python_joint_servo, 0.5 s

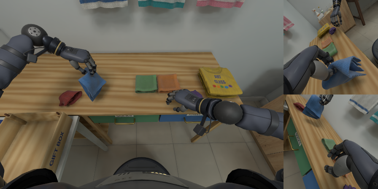R joints 47 75 -75 141 24 -34 46, 398 -143 881, 25 22 -94, 69 65 33, 25, tips 15 27 125, 21 67 125, 4 68 126, -13 68 122, -28 70 109. L joints 62 55 -51 86 115 -83 -63, 526 247 963, 0 -17 -98, -1 98 -17, 6, tips 17 -34 124, 23 -56 125, 5 -55 126, -13 -49 122, -28 -50 109. Torso joints 653. Base. Head 0 54. Camera 123 0 1354, 58 0 -81, 0 -100 0
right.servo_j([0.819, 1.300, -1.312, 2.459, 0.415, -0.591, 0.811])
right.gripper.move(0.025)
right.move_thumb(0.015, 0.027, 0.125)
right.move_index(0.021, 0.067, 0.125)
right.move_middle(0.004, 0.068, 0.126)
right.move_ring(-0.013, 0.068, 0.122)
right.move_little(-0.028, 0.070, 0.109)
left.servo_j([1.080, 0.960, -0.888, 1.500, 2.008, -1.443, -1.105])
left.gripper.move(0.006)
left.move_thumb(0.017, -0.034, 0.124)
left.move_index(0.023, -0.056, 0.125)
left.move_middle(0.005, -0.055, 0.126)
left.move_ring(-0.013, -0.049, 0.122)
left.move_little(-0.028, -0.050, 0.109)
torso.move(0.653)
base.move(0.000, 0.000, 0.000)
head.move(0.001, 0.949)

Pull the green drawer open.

right.servo_j([0.385, 0.856, -1.314, 2.450, -0.437, -1.046, 1.149])
right.gripper.move(0.026)
right.move_thumb(0.015, 0.026, 0.125)
right.move_ring(-0.013, 0.067, 0.122)
right.move_little(-0.027, 0.070, 0.109)
left.servo_j([1.081, 0.961, -0.888, 1.501, 2.008, -1.444, -1.104])
left.gripper.move(0.000)
left.move_thumb(0.019, -0.065, 0.111)
left.move_index(0.020, -0.041, 0.119)
left.move_middle(0.005, -0.044, 0.121)
left.move_little(-0.027, -0.050, 0.109)
